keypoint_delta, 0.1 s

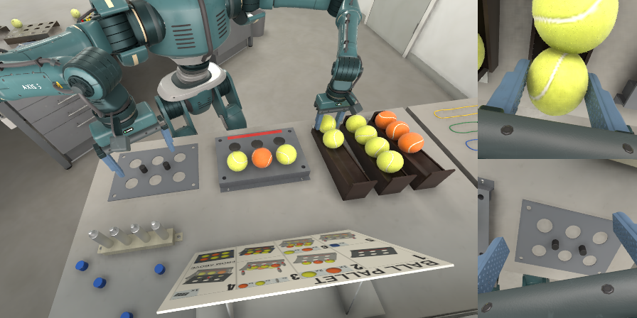R -232 387 316, 0 100 0, -82 0 -57, 110. L 276 561 581, 0 100 1, -99 0 -13, 57. Base. Camera 626, -4 79 62, 100 6 0

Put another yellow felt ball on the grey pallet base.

R500500500 L495473499505500500496501499 B500500500
